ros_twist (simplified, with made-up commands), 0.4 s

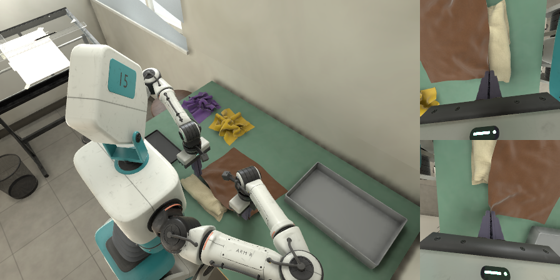R 301 -252 71, 0 0 -100, 100 1 0, 3. L 298 20 71, 1 0 -100, -100 -1 -1, 2. Base. Camera -42 -532 1025, 40 52 -76, 74 -67 -7

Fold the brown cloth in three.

right_twist: {linear: {x: 0.002, y: -0.001, z: -0.002}, angular: {x: 0.00, y: 0.00, z: 0.00}}
right_gripper: {position: 0.004}
left_twist: {linear: {x: 0.001, y: 0.004, z: -0.001}, angular: {x: 0.00, y: 0.01, z: 0.00}}
left_gripper: {position: 0.003}
cmd_vel: {linear: {x: 0.000, y: 0.000}, angular: {z: 0.000}}
